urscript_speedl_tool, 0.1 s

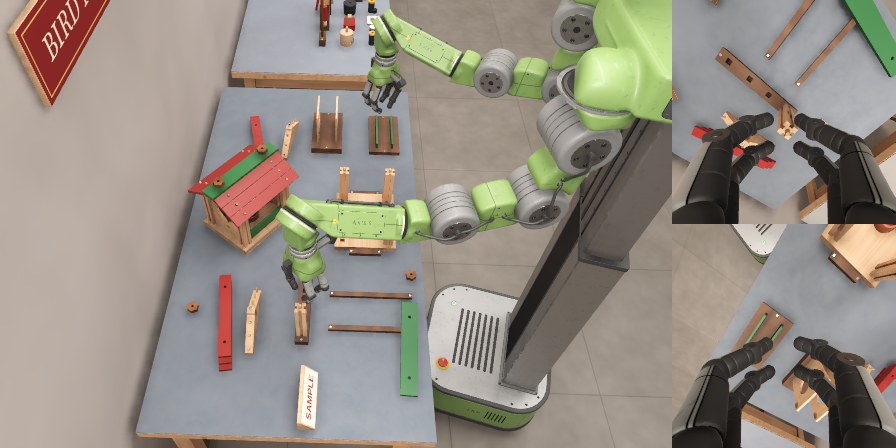R 149 1053 1307, 0 100 0, -81 0 -59, 22, tips 18 -19 147, 18 19 146, -18 19 146, -18 -19 147. L -55 1057 660, 1 100 0, 62 0 -79, 22, tips 18 19 146, 18 -20 146, -18 -19 146, -18 19 147. Base. Camera 1254, 1 78 62, 100 -1 0

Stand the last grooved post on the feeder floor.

speedl(in_tool([0.000, 0.000, 0.000, 0.00, 0.00, 0.00]), a=5) # right
rq_move(211) # right
set_thumb([0.000, 0.000, 0.000]) # right
set_index([0.000, 0.000, 0.000]) # right
set_middle([0.000, 0.000, 0.000]) # right
set_ring([0.000, 0.000, 0.000]) # right
speedl(in_tool([-0.063, 0.015, 0.052, -0.01, 0.01, -0.24]), a=5) # left
rq_move(210) # left
set_thumb([0.000, 0.000, 0.000]) # left
set_index([0.000, 0.000, 0.000]) # left
set_middle([0.000, 0.000, 0.000]) # left
set_ring([0.000, 0.000, 0.000]) # left
set_base([0.000, 0.000, 0.00])
